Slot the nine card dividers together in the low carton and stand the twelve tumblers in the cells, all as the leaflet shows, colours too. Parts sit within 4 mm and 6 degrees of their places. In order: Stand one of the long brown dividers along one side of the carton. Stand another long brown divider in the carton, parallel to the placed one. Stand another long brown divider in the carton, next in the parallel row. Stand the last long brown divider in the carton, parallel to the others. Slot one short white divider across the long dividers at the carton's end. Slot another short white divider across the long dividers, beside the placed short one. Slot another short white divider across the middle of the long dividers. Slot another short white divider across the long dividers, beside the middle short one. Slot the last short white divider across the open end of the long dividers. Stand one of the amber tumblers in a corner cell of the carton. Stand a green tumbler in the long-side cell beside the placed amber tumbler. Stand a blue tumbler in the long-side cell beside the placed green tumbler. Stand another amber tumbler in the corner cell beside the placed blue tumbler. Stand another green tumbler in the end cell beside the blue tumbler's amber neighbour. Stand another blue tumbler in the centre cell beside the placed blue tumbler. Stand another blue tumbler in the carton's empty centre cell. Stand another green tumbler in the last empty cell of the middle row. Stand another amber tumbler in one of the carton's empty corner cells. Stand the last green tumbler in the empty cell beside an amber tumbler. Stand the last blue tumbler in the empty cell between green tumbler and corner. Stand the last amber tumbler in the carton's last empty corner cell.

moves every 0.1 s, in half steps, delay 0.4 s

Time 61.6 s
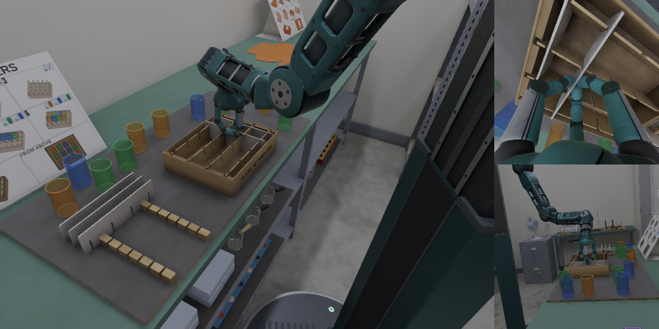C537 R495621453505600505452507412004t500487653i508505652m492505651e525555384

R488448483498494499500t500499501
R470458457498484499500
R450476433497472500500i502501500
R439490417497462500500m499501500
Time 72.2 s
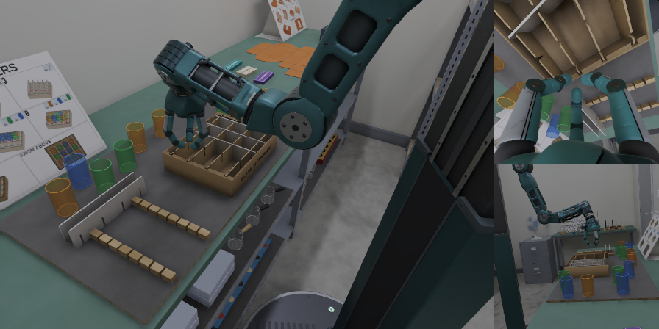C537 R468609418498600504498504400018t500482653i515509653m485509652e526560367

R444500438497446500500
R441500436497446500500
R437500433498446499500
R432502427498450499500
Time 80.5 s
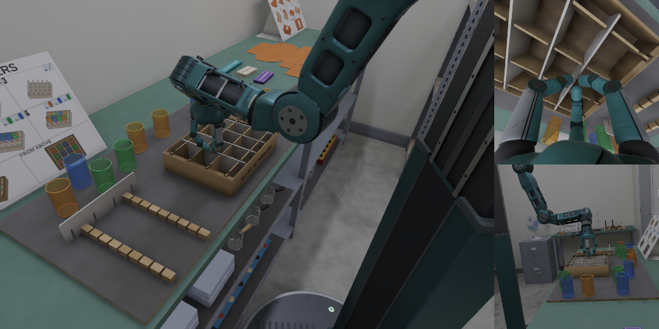C537 R481617428500600507452506412011t500484653i511507652m489506652e527560371

R432500444497448498500
R437500448497444498500
R440500450498444499500
R443500452497444500500
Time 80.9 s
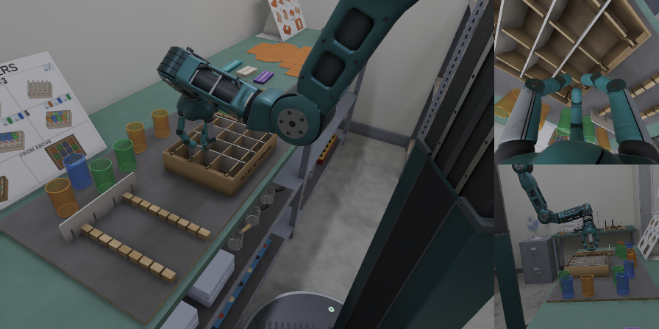C537 R472612421499600507469506405018t500482653i515509652m485509652e525560368

R444500455497444500500
R442500454497446500500
R443500452498446499500
R442500451498444499500
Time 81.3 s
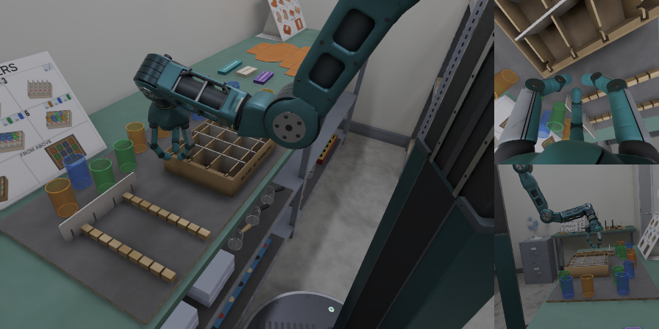C537 R460612410500600505504505400018t500482653i515509652m485509653e522559365

R437498451496444499500
R434500445496446499500
R430500443497448500500
R435506447498456499500
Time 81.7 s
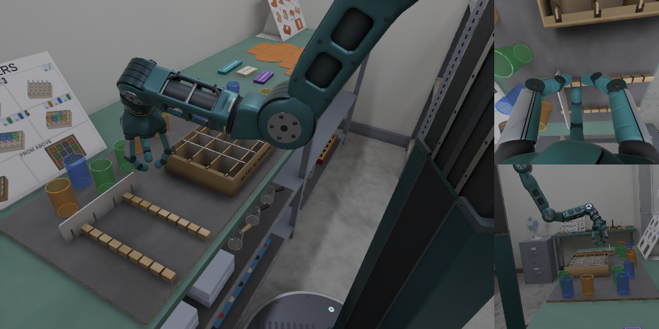C537 R446612399499600503548503412018t500482653i515509652m485509653e519558364

R445512454498466499500
R466520472499482502500
R486526489499494502500
R498518499
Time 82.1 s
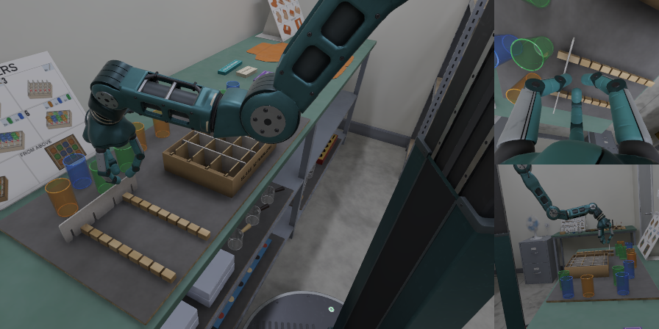C537 R432613387500600501579501439018t500482653i515509652m485509653e511555363

hold
hold
hold
hold
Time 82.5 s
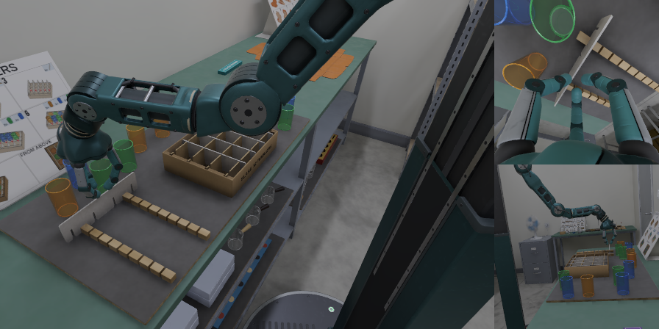C537 R424617380501600501588500453018t500482653i515509652m485509653e504551362

R500514500
R502526501
R502526501
R500522500t500503500i498499500m503499500
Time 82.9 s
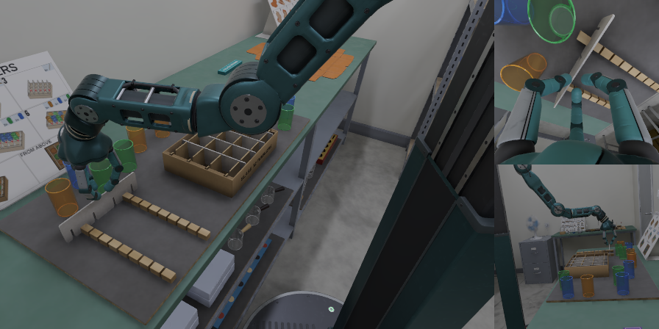C537 R424617381500600500588500453018t500482653i515509652m485509653e504551362

R500516500t500505500i496498500m504497500
R500510500t500505500
Rt500505500i496498500m505497500
Rt500505500i496498500m505497500
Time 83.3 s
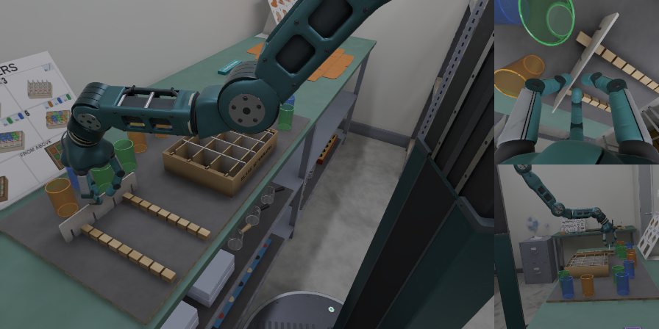C537 R424621381500600500588500453018t500482653i515509652m485509653e503551362

Rt500505500i496498500m505497500
Rt500500499i495497500m501500500
R502498501t500500499i495497500m500500499
R502484501i494497499
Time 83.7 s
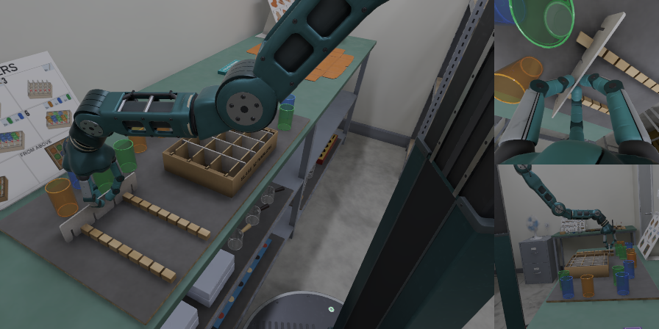C537 R424624381500600500588500452009t500487653i512507652m489506653e502550362

R500464500t500508497i495497496m508495496
R500448500t500513494i490494492m514492492
R504442501500504500500t500517492i485491489m518490489
R516452509500520500500
